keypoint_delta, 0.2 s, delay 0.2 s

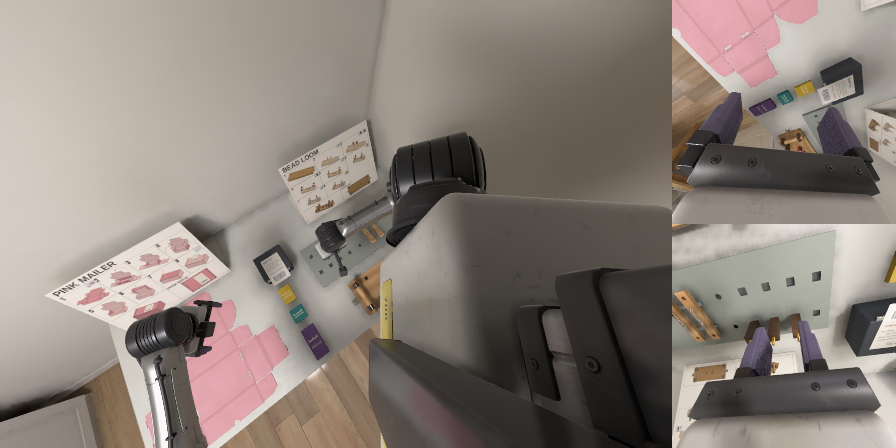R -18 813 208, -1 100 0, -82 -1 -57, 35. L -337 646 -37, 0 100 0, 7 0 100, 94. Base. Head -86 69. Camera 975, 0 93 36, 100 0 0

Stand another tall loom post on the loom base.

R450527540502500500502501500 L500500500
